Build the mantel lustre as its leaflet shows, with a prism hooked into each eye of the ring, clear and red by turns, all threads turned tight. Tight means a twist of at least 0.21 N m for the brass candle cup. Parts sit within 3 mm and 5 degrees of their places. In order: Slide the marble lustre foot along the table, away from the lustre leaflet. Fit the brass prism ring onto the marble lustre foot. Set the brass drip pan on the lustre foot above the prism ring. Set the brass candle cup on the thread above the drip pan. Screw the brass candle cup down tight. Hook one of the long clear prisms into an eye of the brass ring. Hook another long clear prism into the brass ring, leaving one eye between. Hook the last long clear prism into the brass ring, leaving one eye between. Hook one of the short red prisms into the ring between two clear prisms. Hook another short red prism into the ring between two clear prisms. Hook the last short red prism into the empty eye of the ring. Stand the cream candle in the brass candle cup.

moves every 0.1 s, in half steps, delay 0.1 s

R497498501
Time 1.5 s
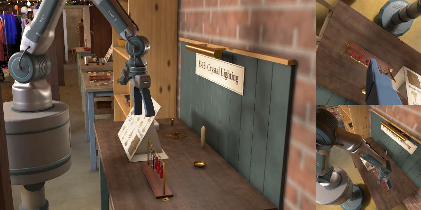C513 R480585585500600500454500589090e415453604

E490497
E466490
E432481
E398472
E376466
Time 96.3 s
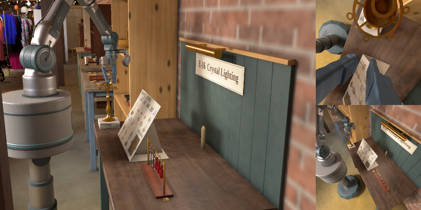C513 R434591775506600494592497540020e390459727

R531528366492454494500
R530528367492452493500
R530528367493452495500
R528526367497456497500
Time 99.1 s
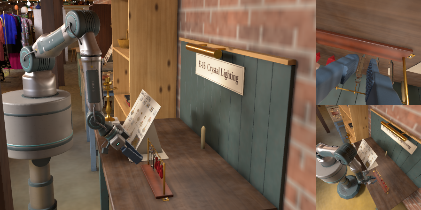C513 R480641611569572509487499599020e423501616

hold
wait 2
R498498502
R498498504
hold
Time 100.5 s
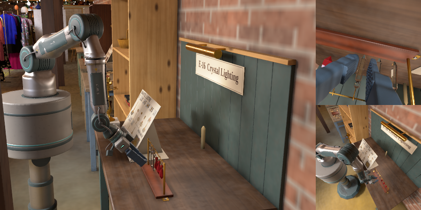C513 R486645611569572509488500599020e427505618

R541510507
R534504506
R528500505500500498489
R516498500
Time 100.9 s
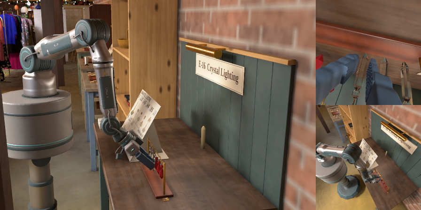C513 R495648613569572509488500599020e432510621

R504498497
hold
hold
hold
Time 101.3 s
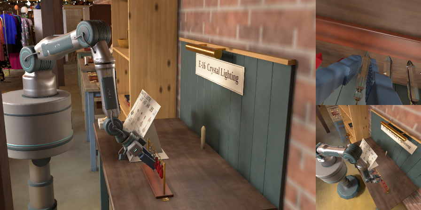C513 R498649612569572509488499599015e433511621

R498490502498500500494
R496482502
R496480501500500500500
R492484501
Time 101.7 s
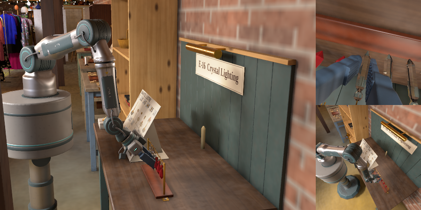C513 R498647612569572508488500599014e433509622

R486486498
R476488497
R462486495
R448482494500498500500
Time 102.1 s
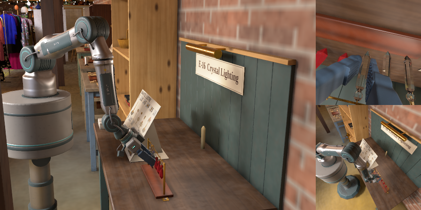C513 R495645612569572509488500599014e431507621

R434470500500494500500
R424462512500488500500
R428458552502480500500
R442458594502476500500
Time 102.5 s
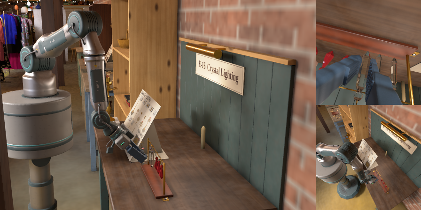C513 R483640612569572511484500599014e424500617

R455462622502474500500
R464464631500470500500
R466466632502468501500
R466468632503466499500
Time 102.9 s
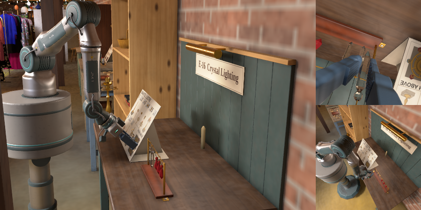C513 R473632633565572523467500594014e424491624

R465470633503464499500
R465474632503464499500
R466478634502464501500
R468482636502462501500
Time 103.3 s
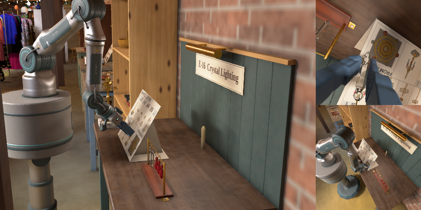C513 R466627660558572538446500584014e428486635

R467484637502460501500
R469488635503460500500
R468492635503460500500
R467494636503460500500
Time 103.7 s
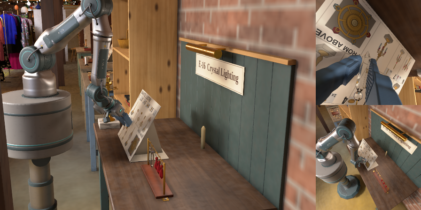C513 R460624690544572554423499564014e435483657

R464496634503462500500
R461496632503462500500
R454494631501462502500
R448492629501462502500
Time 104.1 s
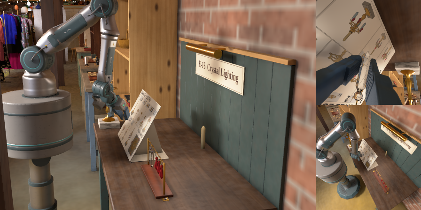C513 R454623714530572563411498545014e438482673

R443492626502464499500
R439492623502466499500
R434492620502466501500
R432490619500468502500
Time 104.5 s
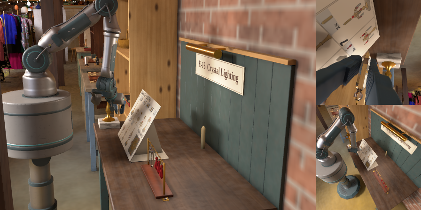C513 R443622740513572568402498521014e436481696

R430490617500470500500
R428488614502472500500
R430490606502476500500
R437490592502480502500
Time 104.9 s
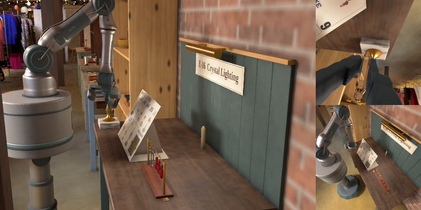C513 R429621764498572569400497500014e427479717

R453492568502486502500
R468492545502490500500
R485494521
hold
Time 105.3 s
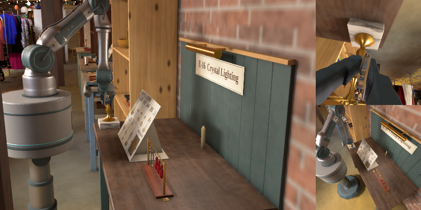C513 R419619779490572569401497489014e419479729

hold
hold
R498498498
hold
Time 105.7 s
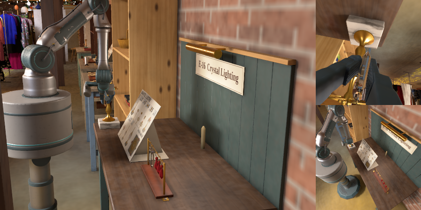C513 R419619780490572569401497489014e419479729

R498498496
hold
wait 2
R507498509
R518498520500500502500
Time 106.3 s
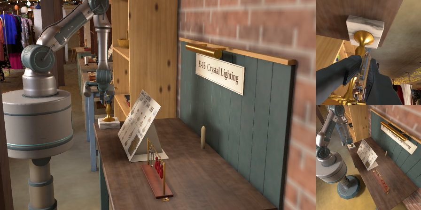C513 R419619779490572569401497489014e419479729

R524496526500498502500
R524496526
R512496523
R501498518
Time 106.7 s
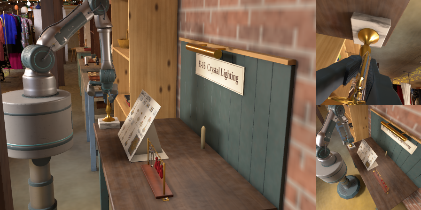C513 R423619784488572569401496488014e419479730

R495498512
R496502506
R498504502
R498506498
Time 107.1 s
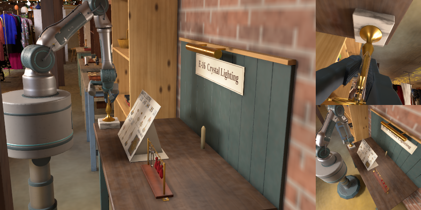C513 R423619788489572569401496488014e418480732

R500506496
R498506496
hold
R498500498
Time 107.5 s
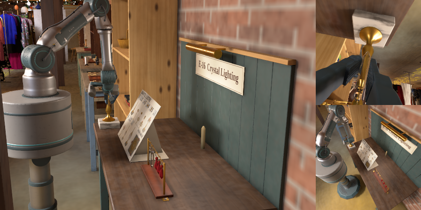C513 R423621788489572569401496488014e419482733

hold
hold
R498498498500500500511
hold
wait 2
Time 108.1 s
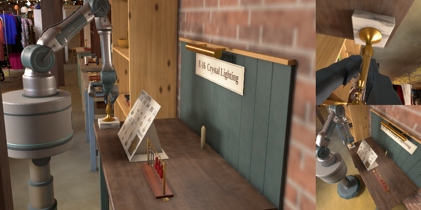C513 R423622788489572569401496488015e419482733

hold
hold
R496496498
R494496496
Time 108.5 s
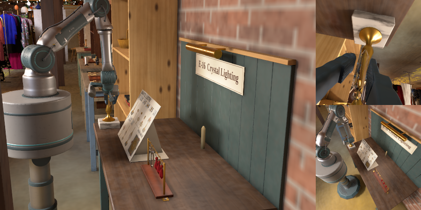C513 R423622788488572569401496488026e419482733

R494498496
R496498498
hold
hold
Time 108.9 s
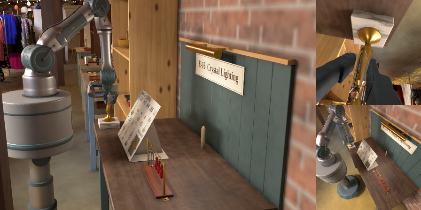C513 R423622787488572569401496488026e419482733

hold
R500498472
R506498446
R521498415500504500500
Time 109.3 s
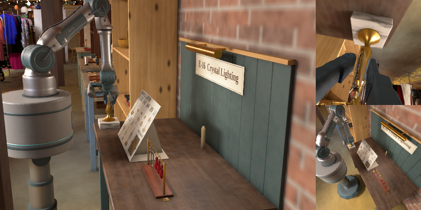C513 R423622784489572569401496488026e419482732

R539500397500508500500
R558504388498518500500
R568508386496526500494
R566508381494530500500
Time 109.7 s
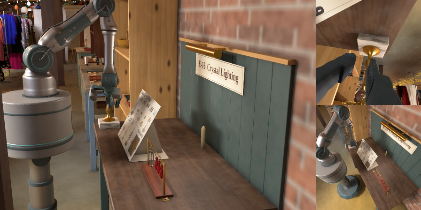C513 R432622764495572569400496497026e428481718

R556508376494534498500
R549506371494538499500
R544506368494540499500
R543506368492542500500
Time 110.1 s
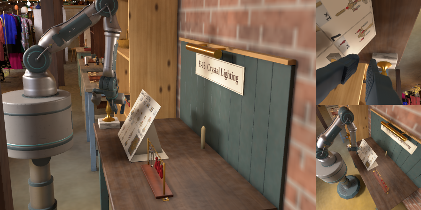C513 R444624738511574566402496521020e436482698

R541506368492544500500
R539506367492544503500
R538506366492544501500
R538506365492546502500
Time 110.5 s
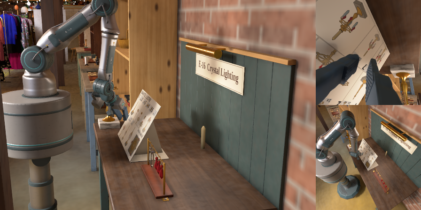C513 R453626707531577555415497552020e437481671

R536508364492546503500
R536508364492546503500
R537510365493546504500
R537514365493546504500
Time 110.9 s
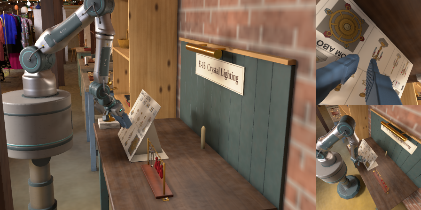C513 R460627683543580542433497574020e434481657

R537516365493546505500
R536520367494544505500
R536522366494540503500
R536528366494538504500
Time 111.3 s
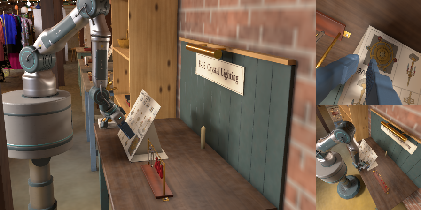C513 R468631656550583525458498591020e430483643

R536532370496536505500
R534534383496532505500
R530534396495526503500
R523528423496518501500
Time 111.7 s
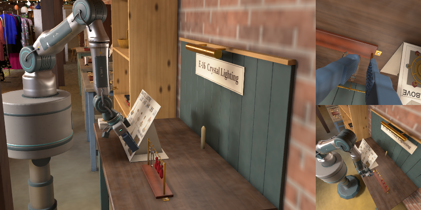C513 R475638630552584512480499598020e428489632

R513518448498512502500
R506508475
R501500490498504500500
hold
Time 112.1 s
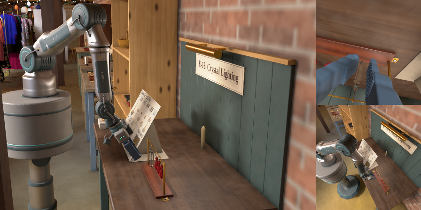C513 R477642621552585508487499599020e428494627

hold
hold
hold
R498498504
hold
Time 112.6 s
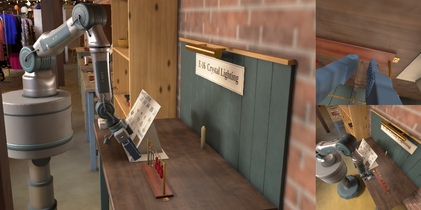C513 R478642620552585507488500599020e428494627

R498496504
R498496502
hold
hold
R512506501
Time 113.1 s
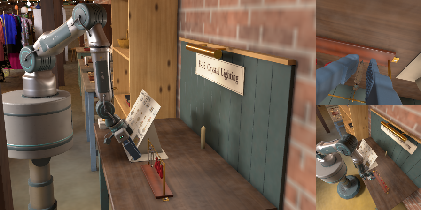C513 R478642621552585507488500599020e429494627

R530516504
R543524507
R547524508
R544516505
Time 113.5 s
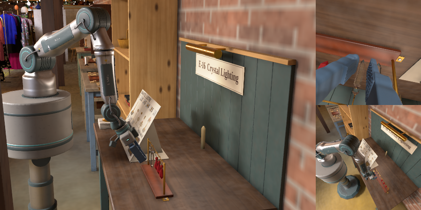C513 R485646622552585507488500599020e432498629

R540508505
R534502504
R528502505498498498489
R516500502
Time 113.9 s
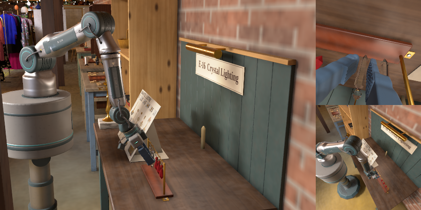C513 R493649623552585507488500599020e436502631

R504498497500500500500
hold
hold
hold
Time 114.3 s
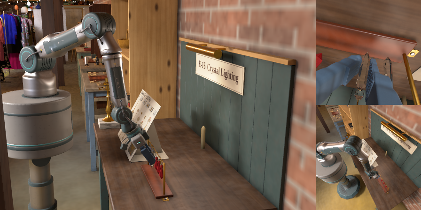C513 R495649622552585507487500599014e437503632

R498490502
R496482501
R496480499
R492484499
R486488498
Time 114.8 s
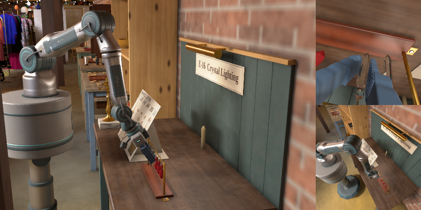C513 R494647622552585507487500599014e436501632

R476488499
R462486497
R448480495
R430470497495498507500
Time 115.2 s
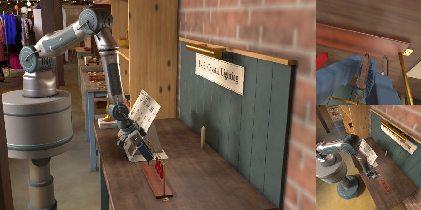C513 R490645621552585507487500599014e434498631

R417460505488492515500
R412452540483480522500
R414448577481468525500
R422448599479454528500
